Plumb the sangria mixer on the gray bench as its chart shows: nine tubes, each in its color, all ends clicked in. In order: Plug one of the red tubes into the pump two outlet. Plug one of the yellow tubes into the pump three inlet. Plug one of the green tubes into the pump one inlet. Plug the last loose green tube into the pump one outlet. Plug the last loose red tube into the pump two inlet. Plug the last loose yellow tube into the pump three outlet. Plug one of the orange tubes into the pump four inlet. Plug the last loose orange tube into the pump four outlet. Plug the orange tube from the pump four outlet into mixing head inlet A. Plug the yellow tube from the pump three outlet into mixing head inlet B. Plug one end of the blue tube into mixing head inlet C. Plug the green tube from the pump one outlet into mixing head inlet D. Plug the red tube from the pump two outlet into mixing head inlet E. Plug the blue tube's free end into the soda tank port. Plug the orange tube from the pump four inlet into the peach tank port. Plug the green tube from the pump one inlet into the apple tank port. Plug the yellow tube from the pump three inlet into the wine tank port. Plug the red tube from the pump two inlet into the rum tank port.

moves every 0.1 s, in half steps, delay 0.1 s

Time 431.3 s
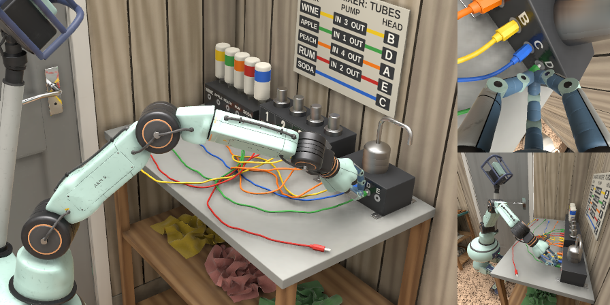C529 R589730619561568542577463448000t500493647i506503647m495504648e465675597

R498502499t500489500i510506499m490506499
R495506495
R492506494i506504501
R492506492
R492508492
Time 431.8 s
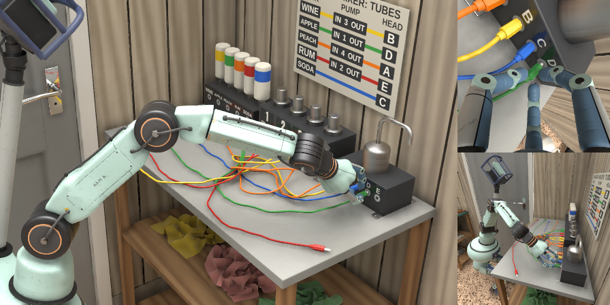C529 R588731618561568542577463448019t500482647i515509646m485509646e464674597

R495506495
hold
hold
hold
R498500500t500505500i497498500m504498500
R498500499
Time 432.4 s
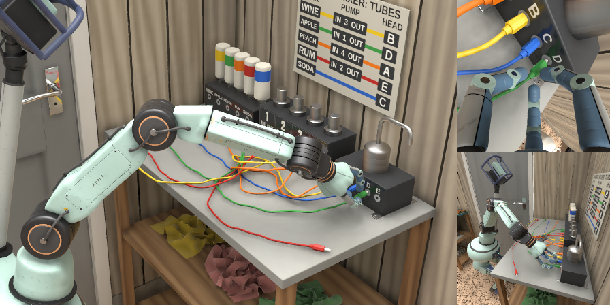C529 R587732617561568542577463448020t500482647i515509646m484509646e463673597

Rt500505500i497498500m504498500
Rt500505500i496498500m504497500
Rt500505500i496498500m504497500
Rt500505500i496498500m504497500
Rt500505500i496498500m504497500
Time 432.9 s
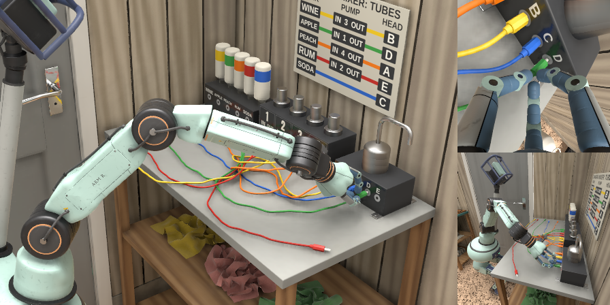C529 R586732617561568542577463448006t500490647i510506646m490506647e463673597

Rt500505500i496498500m504498500
Ri496498500m505497500
Ri496497500
Rt500504498i496497498m505497497
Rt500506497i494496497m507496496
Rm506496496
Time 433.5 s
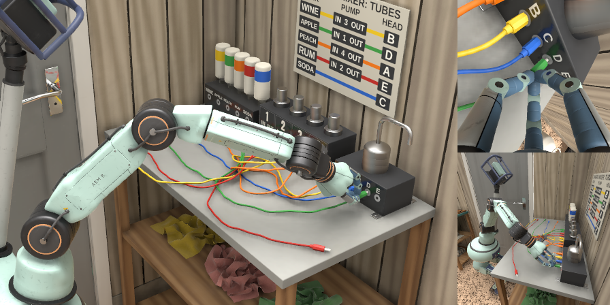C529 R586732617561568542577463448000t500494648i507504647m493504648e463673597

hold
R502500500502500501500
R502500500505500503500
R504500501505500505500
R507498504508500506500
R512498507
R515498511502500501500t500509496i491494495m510494494
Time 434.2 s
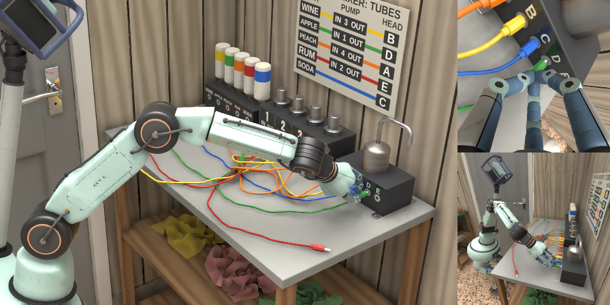C529 R587732617558568544578468446000t500494648i507504647m493504648e465674596

R516496515497498497500i492495495m509494495
R516498517488498491500
R519502520480500486500
R514506517478502483500t500508496m510494494
R504502509t500509496i491494495
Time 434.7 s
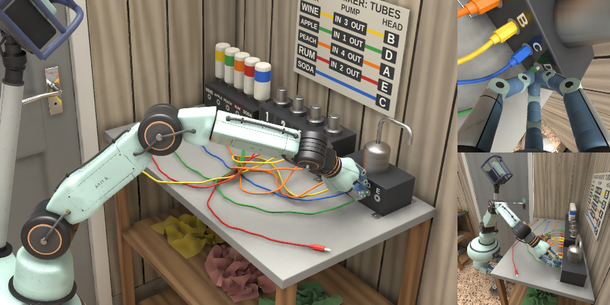C529 R591731621561568540577460450000t500494648i506505647m494505648e466676598

R504502501505500503500t500508496i492494495m509494494
R499502494515500511500
R487500487512500509500
R484498485508500506500t500507496
R490498492t500508495i491494494m510493494
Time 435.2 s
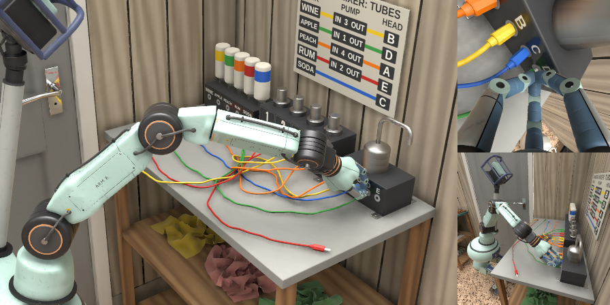C529 R590731620561568540577462449000t500495647i506505647m494505647e466675598

Rt500509495i490493494m511492493
R500498500t500510494i489492492m513492492
Rt500511494i488492492m514491491
Rt500509495i490493493m512492492
R498500500t500500498i498498497m503497496
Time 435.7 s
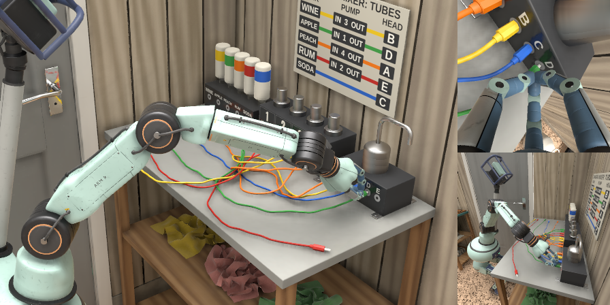C529 R589730619560568541577463448000t500495647i506505647m494504647e465675597

R496502501t500490499i507503499m494503499
R496502499t500488499i510505500m490505499
R495504497t500490500
R494506493m493504501
R492508494
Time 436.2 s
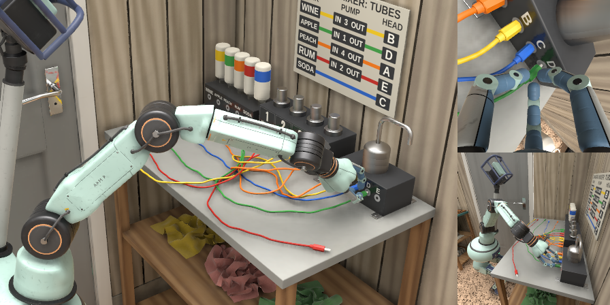C529 R588731619560568541577463448015t500484646i514508646m487508646e464674597

R492508494
R493506496
hold
hold
hold
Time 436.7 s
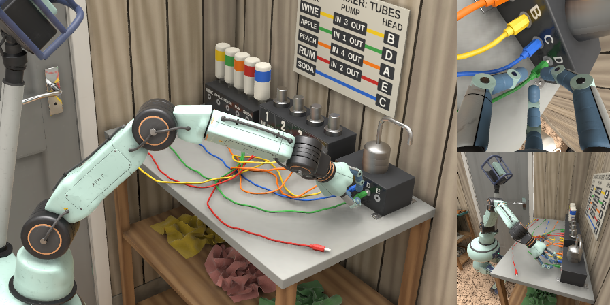C529 R586733618560568542577463448021t500482646i516509647m484509646e463673597

R504500501
R507502504
R508504506
R505502505
hold
hold
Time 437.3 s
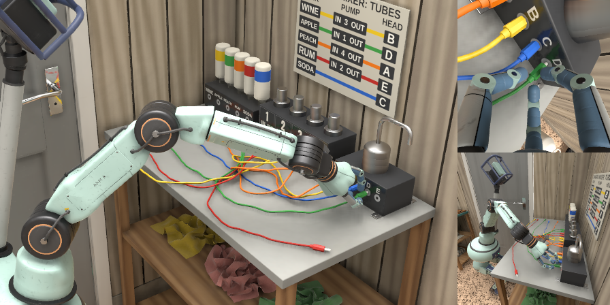C529 R588733619560568541577463448021t500482646i516509647m484509646e464674597

hold
R502502500t500504500i496497500m504498500
hold
R500502500t500501500i499500500m501500500
Rt500507497i491495495m509494495
R500500500t500501500i499500500m501499500
R502500500t500506497i491495496m508495496
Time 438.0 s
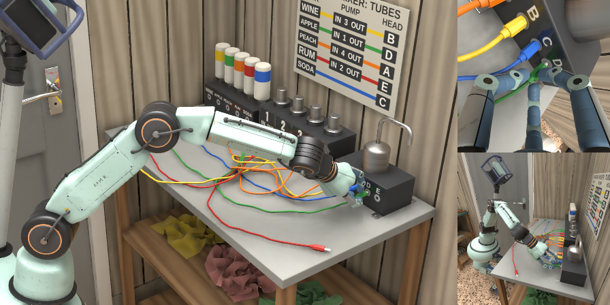C529 R588733619560568541577463448013t500486646i512507646m487508646e465674597

R502498500502500501500t500510495i487493493m513493493
R504498501507500504500t500507497i491494495m509495495
R506496501510500506500t500501500i500499500m502499499
R509496502510500506500i501500501m503499499
R510500506507498504500
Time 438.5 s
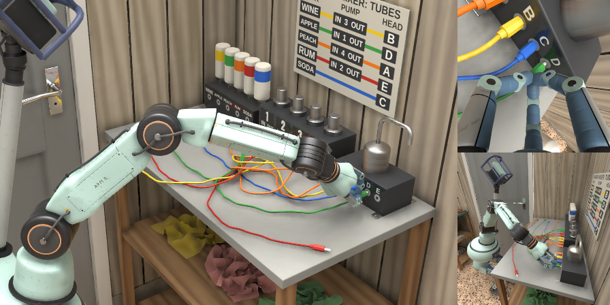C529 R588733618559568544578467447000t500491644i505503643m491504644e466676596

R510500508502498501500
R511500512490500494500m503500499
R509502514482500486500t500501500i501501501m502500500
R509504514478500483500i502501501
R507504511480500486500i503502501m501498499
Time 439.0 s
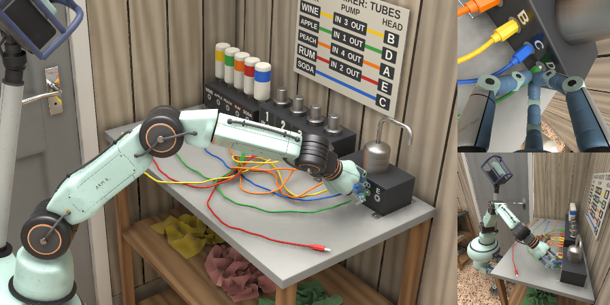C529 R590732620560568542578464448003t500489645i506503644m490507645e467676597

R506504507495500497500t500499501m500499500
R504504501510500506500i503502501
R499504496512500507500t500498501m500499500
R494504493508500506500i502501501
R494502493505500505500
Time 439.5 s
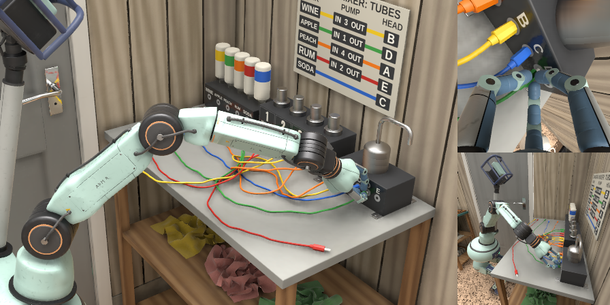C529 R591732621561568540577461449007t500488646i509506645m490507646e466676598

R497500497502500501500
Rm499500500
hold
hold
R498498500t500498500i502501500m498500500
R498496500t500496501i504502501m497501501
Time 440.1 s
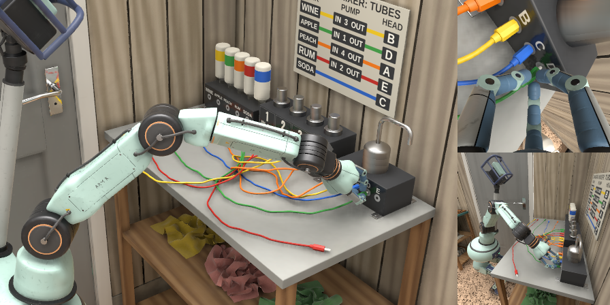C529 R590732620560568542577463448009t500487646i510506646m489507646e466676597

R496496499501500498500t500495501i505503501m495502501
R495498497504500493500
R490502494511500485500
R488504491516500480500t500499500m499501500
R488508491515500478500
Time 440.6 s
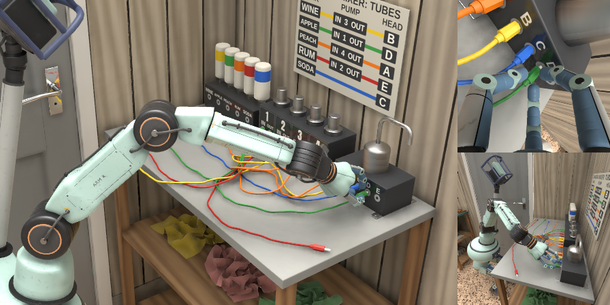C529 R588732619565561546574460446019t500482647i515509647m484509647e464673597

R490510492515500478500
R493514496514500480500
R497512497510500483500
R501506498506502490500
hold
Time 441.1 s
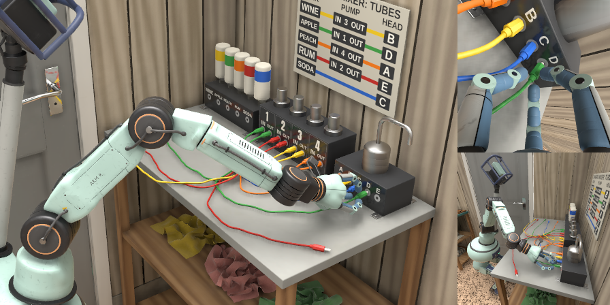C529 R587734618574543552567455441020t500482647i516509647m484509647e461671596

hold
hold
R500502502t500505500i496497500m505497500
R503502503
R503502503t500505500i496497500
Rt500503499i496498498m504498498
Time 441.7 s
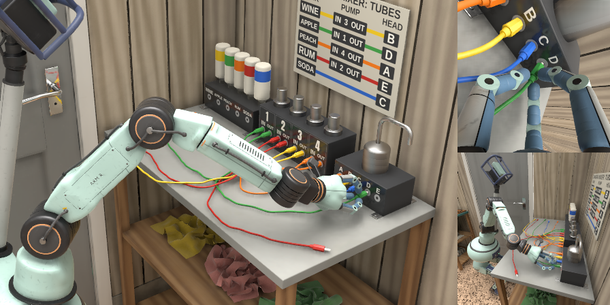C529 R587735618575542551567455441012t500486647i513507647m488507647e462671596

Rt500508497i490495495m510494495
Rt500511494i486493492m514492491
R500498500t500509495i490494494m512493493
R502498500t500508496i491495495m511493494
R502498500505500503500t500506498i494496497m508494496
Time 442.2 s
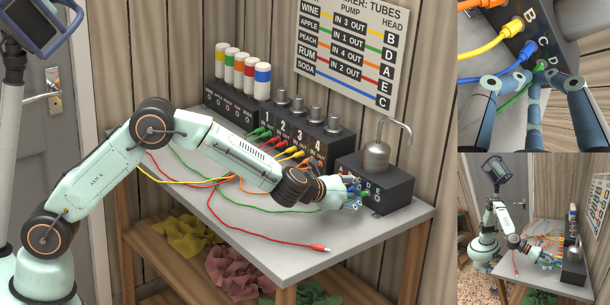C529 R587734618575542551567455441005t500489646i508505645m491506646e462671596

R504498499510500506500t500506497
R506498501510498508500i494497497
R509500504508498506500
R510500508498500499500
R511500514485500489500t500507497i493497497m509494495
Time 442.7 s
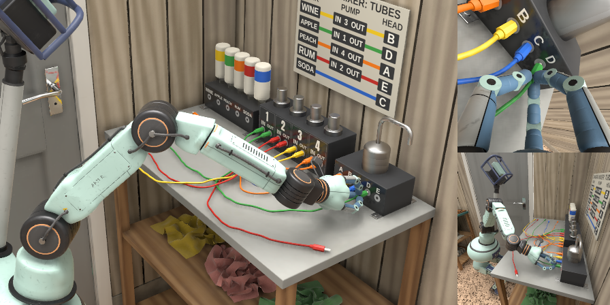C529 R588734618572542554569462438004t500488646i508504644m491506646e463673595

R512500516480500484500t500508496m510494494
R514502515480500486500t500509496i493496496m511494494
R513502513495500495500
R508502508510500506500
R503502503510500508500
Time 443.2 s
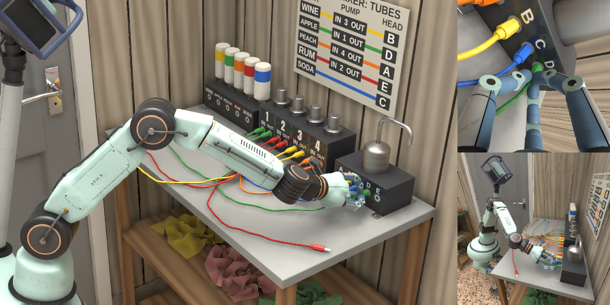C529 R589734619576542550565450443004t500488646i506503644m490505646e463672597

R498502500507500504500
hold
Rt500507497i494497497m510494495
Rt500506498i495498498m508495496
Rt500506497
hold
Rt500502498i499500499m504497497
Rt500495500i506504501m497501499
Rt500490500i511507502m492504500
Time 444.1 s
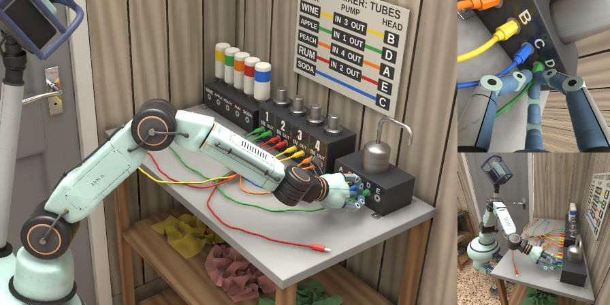C529 R589734619575542552566455441004t500489646i507504645m490506646e463672596

Rt500490501i511507503m491504501
Rt500491501i508505502
Rt500494501
Ri501500500m499501500
hold
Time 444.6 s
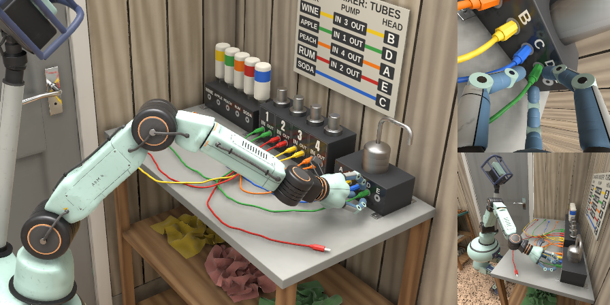C529 R589734619575542552567455441027t500478646i519511647m481511647e463673596

R498498499
R496494499
R493488497
R490482492t500499500
R485480487
R480478484t500502500
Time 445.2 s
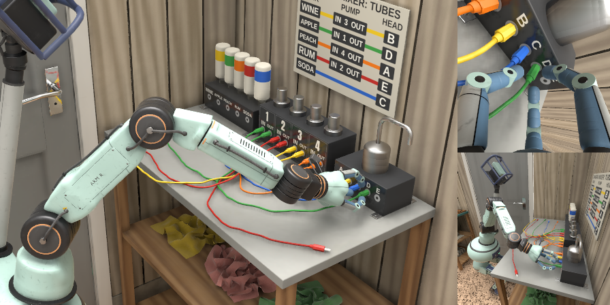C529 R588731619575542552567455441028t500476647i519511647m481511647e461671596

R475468481497504503500
R470458478496510507500t500502500
R467452471493516512500
R463452463491522516500
R464458459490526519500
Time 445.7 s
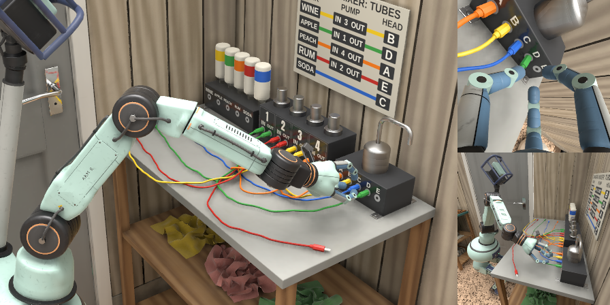C529 R582723614576546547565455438027t500478647i519510647m481511647e452663597

R466468461490528521500
R469480462492528518500
R468486460493528516500
R463492457495532515500
R458500452497536515500
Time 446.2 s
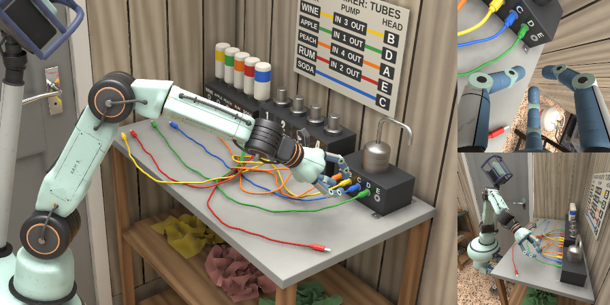C529 R571714601576561522554460426027t500478647i519510647m481511647e439656599

R451512450499536513500
R448524444498538509500
R450538444499538506500
R455552447499536502500
R469560454498530500500
